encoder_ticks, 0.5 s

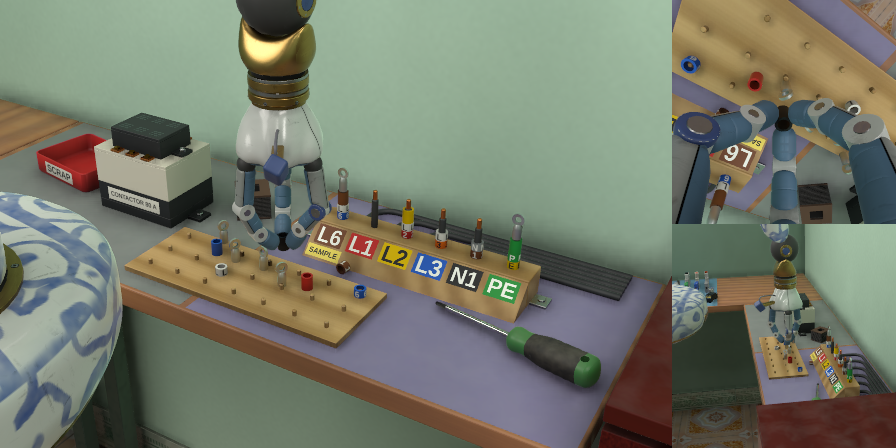R joints 2 38 3 120 -5 22 -95, 451 3 786, 0 0 -100, -17 99 0, 10, tips 0 -13 146, 11 6 147, -12 7 147. Torso joints 519. Base. Camera -151 -544 1243, 69 54 -48, 62 -78 1
2072,2480,2082,3412,1990,2303,972,10,0,-13,146,11,6,147,-12,7,147,519,0,0,2048

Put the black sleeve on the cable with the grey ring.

2120,2523,2018,3236,2076,2437,1035,7,0,-12,146,9,5,146,-10,6,146,520,0,0,2048
